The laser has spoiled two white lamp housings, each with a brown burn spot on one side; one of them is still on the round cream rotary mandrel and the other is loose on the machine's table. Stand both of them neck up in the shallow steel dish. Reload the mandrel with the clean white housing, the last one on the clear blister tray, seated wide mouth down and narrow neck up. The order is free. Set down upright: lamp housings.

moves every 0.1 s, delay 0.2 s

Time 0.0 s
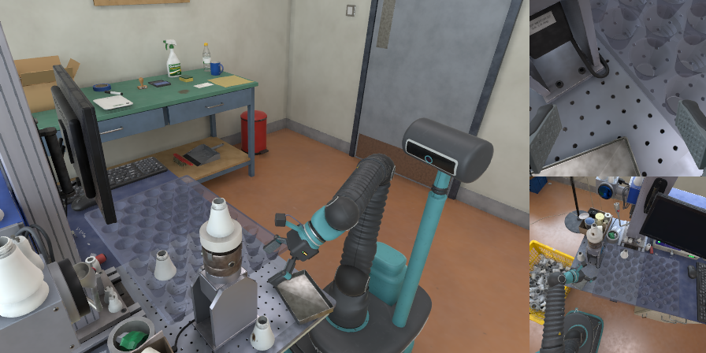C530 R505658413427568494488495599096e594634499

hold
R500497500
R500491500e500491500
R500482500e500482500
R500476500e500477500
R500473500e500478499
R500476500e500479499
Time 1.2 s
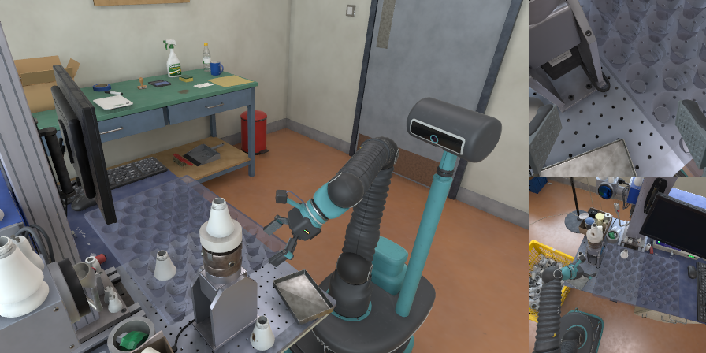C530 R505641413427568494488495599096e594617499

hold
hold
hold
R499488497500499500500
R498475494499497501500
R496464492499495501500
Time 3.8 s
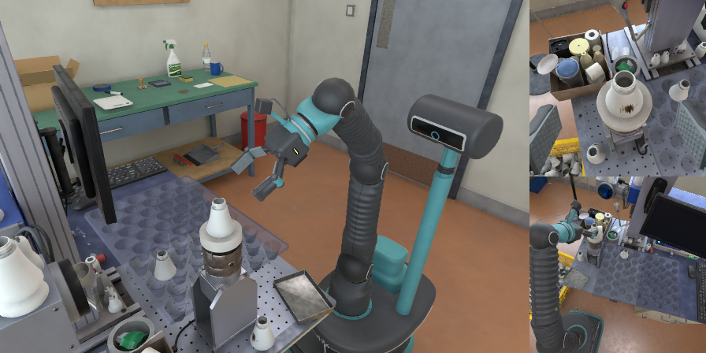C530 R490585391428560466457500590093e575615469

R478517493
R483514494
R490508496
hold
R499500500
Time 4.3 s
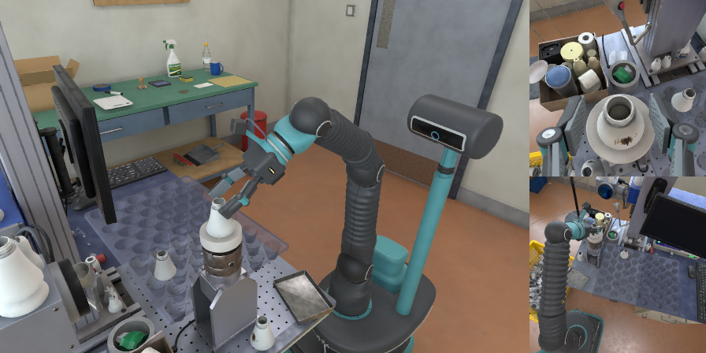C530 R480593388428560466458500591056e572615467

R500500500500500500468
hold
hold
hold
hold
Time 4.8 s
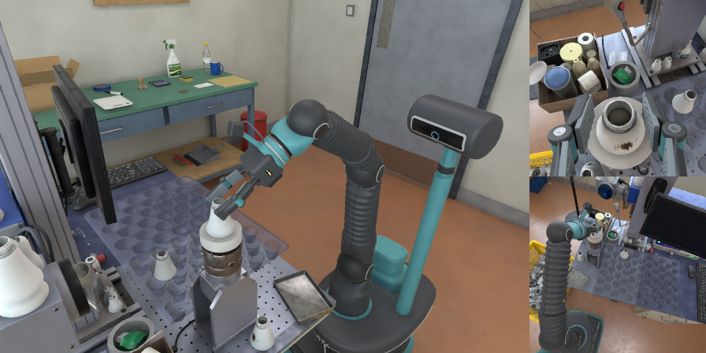C530 R480593388428560466458500591031e572616467

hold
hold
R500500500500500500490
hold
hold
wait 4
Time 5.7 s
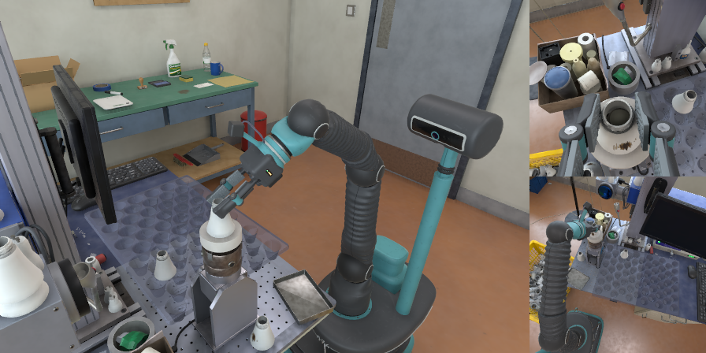C530 R480593388428560466458500591030e572616467

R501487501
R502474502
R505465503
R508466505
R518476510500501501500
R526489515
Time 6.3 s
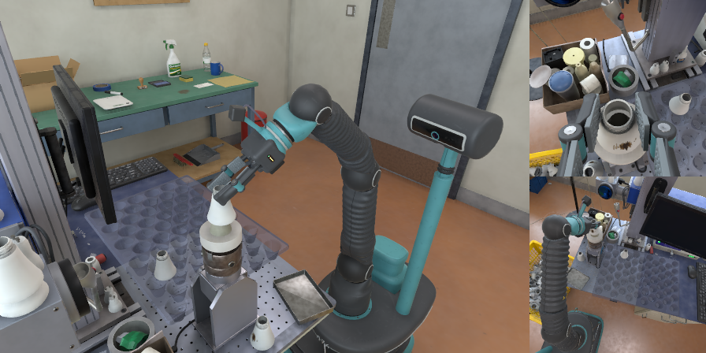C530 R482582389428560466458500591031e565618458

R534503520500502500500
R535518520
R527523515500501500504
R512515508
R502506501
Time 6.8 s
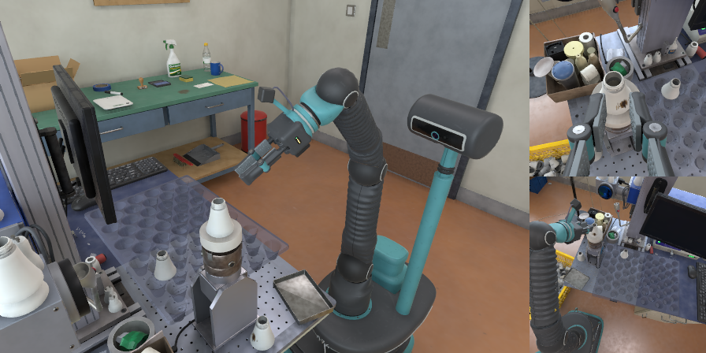C530 R496582397426560468460500592020e580614475

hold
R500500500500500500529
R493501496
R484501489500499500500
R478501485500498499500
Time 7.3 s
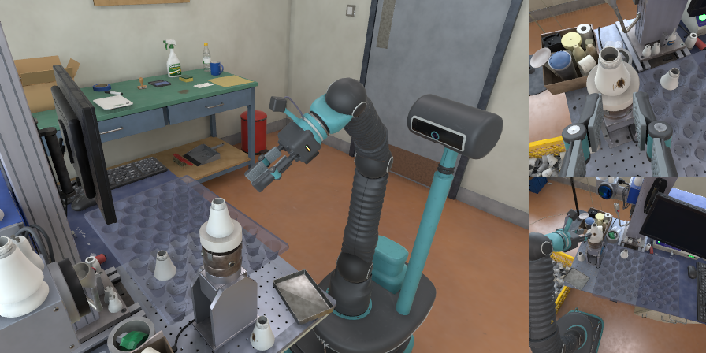C530 R498585398426560468460500592040e580614476

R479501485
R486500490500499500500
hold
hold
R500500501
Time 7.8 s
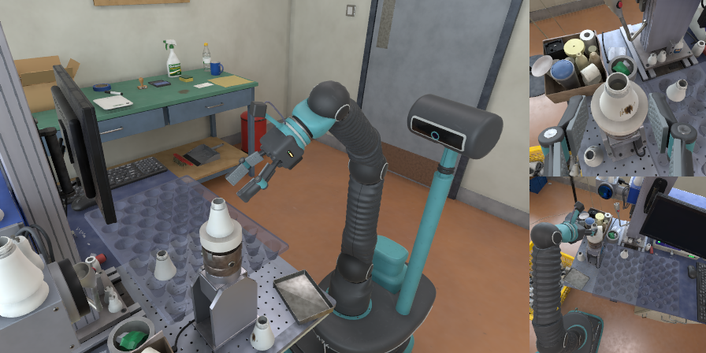C530 R489586392428560467458500591054e574615468

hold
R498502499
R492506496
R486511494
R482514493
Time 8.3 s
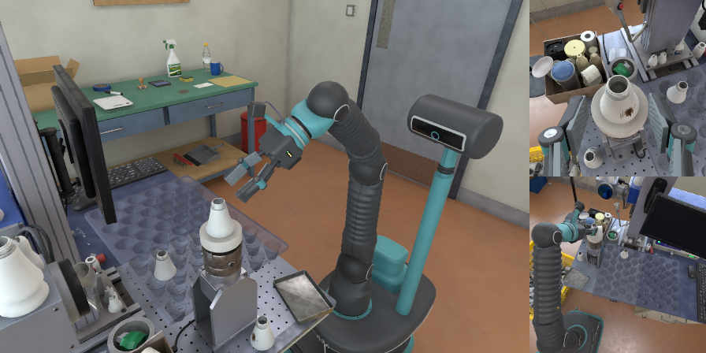C530 R488586391427560467458500591054e574615468

R483514492
R486512493
R491508496
R496503499
R499501499
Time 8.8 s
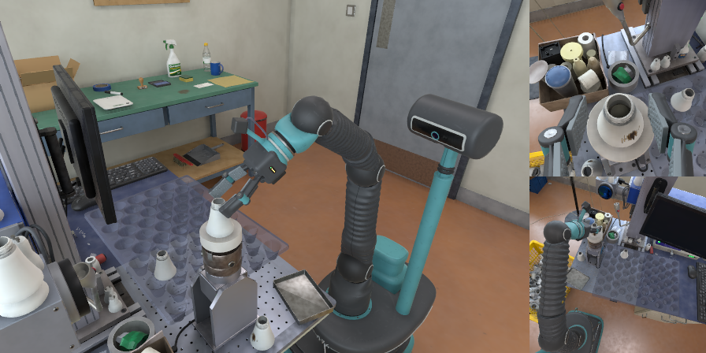C530 R480593388427560467458500591054e572616467

R500500500500500500470
hold
hold
hold
hold
hold
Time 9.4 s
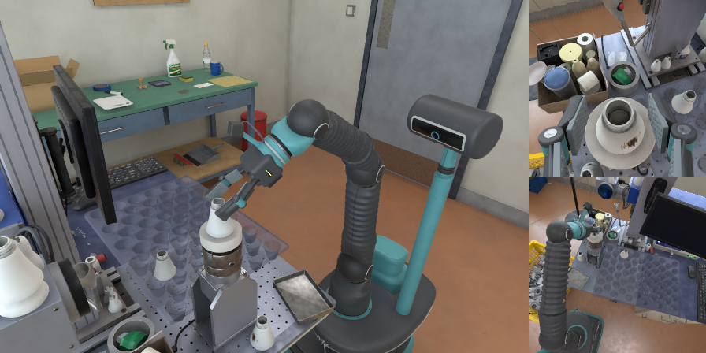C530 R480593388427560467458500591049e572616466

hold
hold
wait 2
R501487500500500500490
R503474501
R505466503
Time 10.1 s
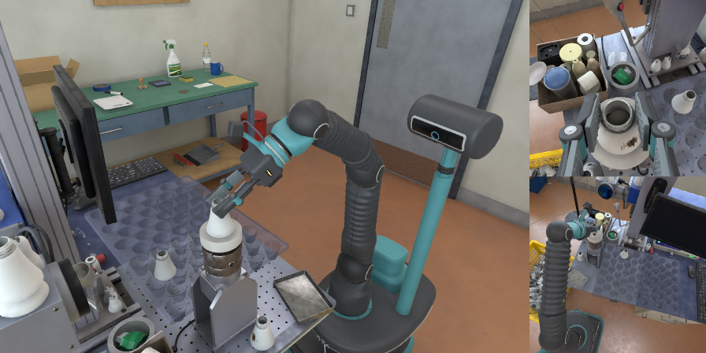C530 R480593388427560467458500591030e571616465

R508466505
R517475510
R526489515500501500500
R534503520500502501500
R535518520500502500500
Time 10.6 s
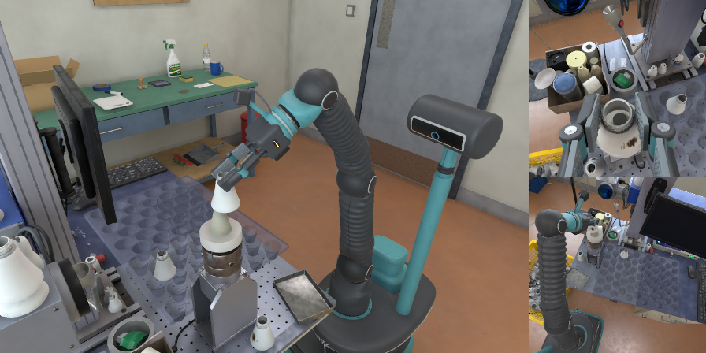C530 R486578391427560467458500591030e567617460

R531533519
R525545515500502499500
R521552512
R518554510501502499500
R517554510501502499500
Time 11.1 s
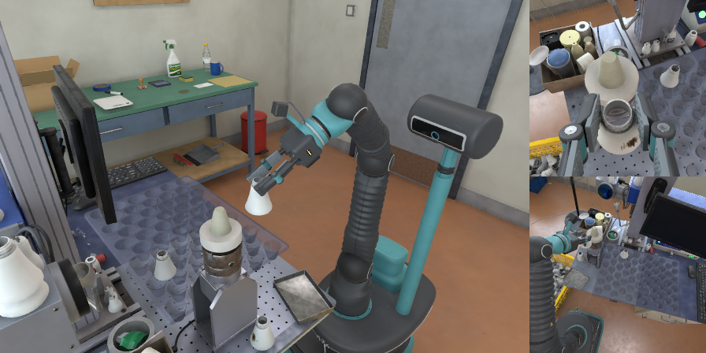C530 R501593400426559469462500592030e587615487

R517554510500502499500
R517554510500502499500
R517554510500503499500
R518554510
R518554510501502499500
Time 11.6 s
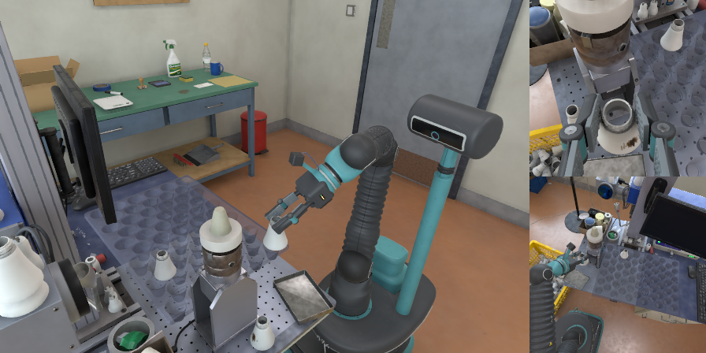C530 R510621405425560472465500594030e594618505

R517553510501502499500
R516551509500502499500
R514542508
R510533506
R506519504
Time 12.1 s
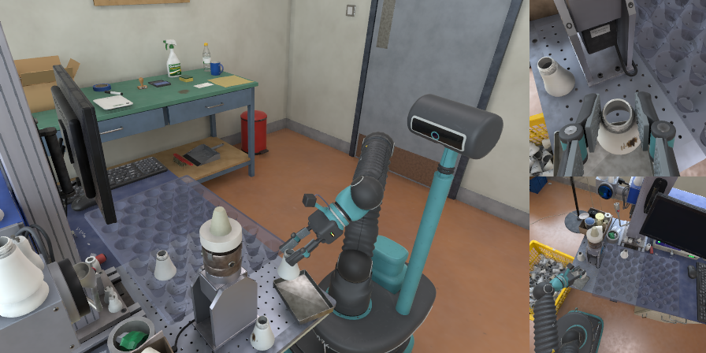C530 R519649410424560475469500595030e595622516

hold
R500500500500501500500
hold
hold
hold
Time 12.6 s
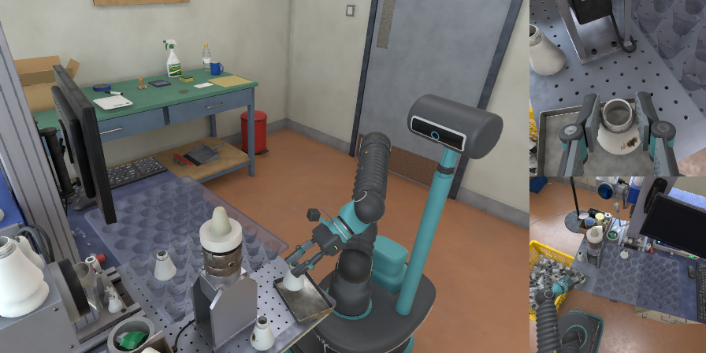C530 R521656412424560476470500595030e594623518

R500505500
R500511501
R500513501
R500511500
R500507499
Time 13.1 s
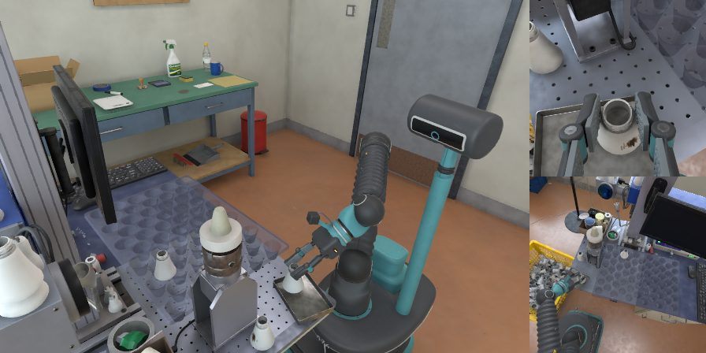C530 R521659412424560476470500595030e594623518

R500505500501500500523
hold
hold
hold
hold
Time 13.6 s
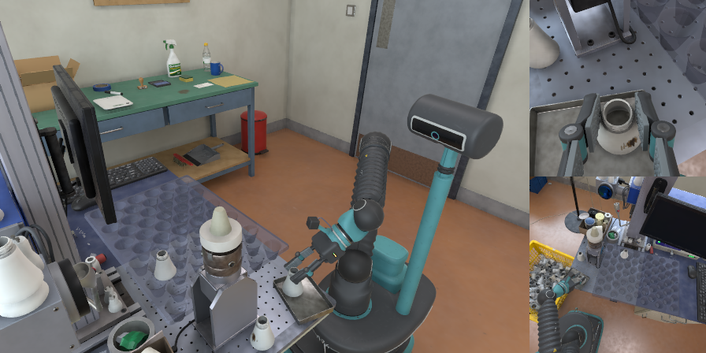C530 R521661412424560476470500595032e594623518

hold
hold
hold
R507490502
R513481504500501500500
R514478501499503499500
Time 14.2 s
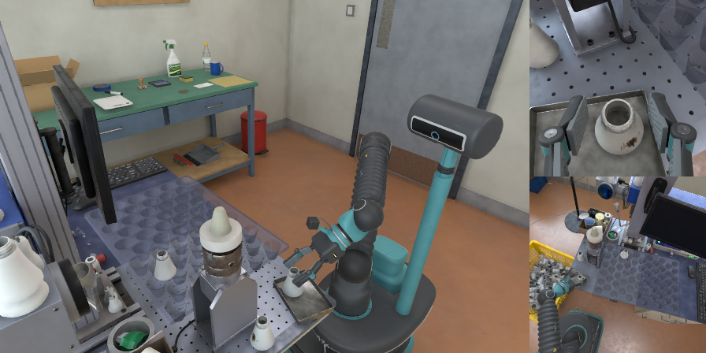C530 R522660412424560476470499595053e594623518

R509483494500506499500
R501490484500508499500
R493496475500509499500
R487500466500512499500
R483502460500515499500
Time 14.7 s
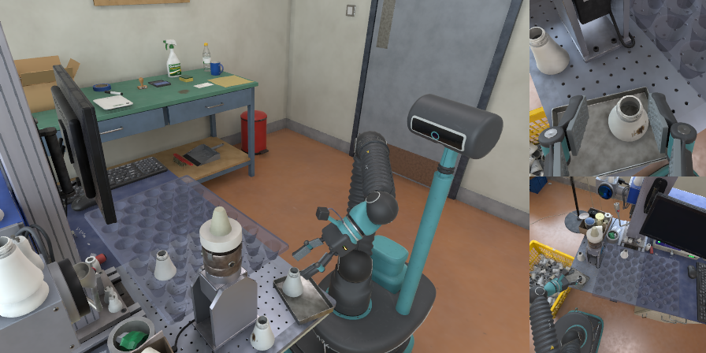C530 R525653407423561484480500598053e588620511

R481503456500517499500
R481503455500517499500
R482503455500516499500
R482502458500515499500
R485502465500512499500
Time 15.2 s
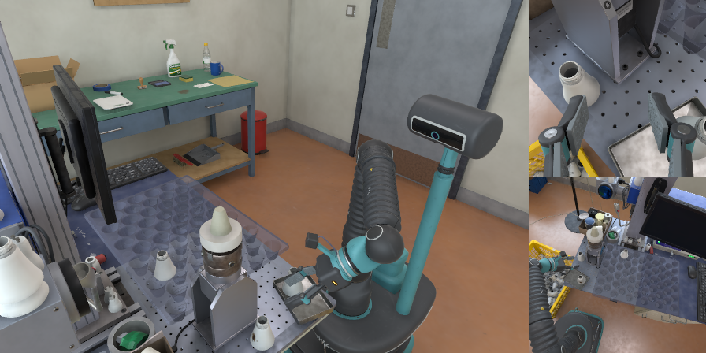C530 R516654384423563507510500600053e581614474

R489502474500508499500
R494501486
hold
hold
hold
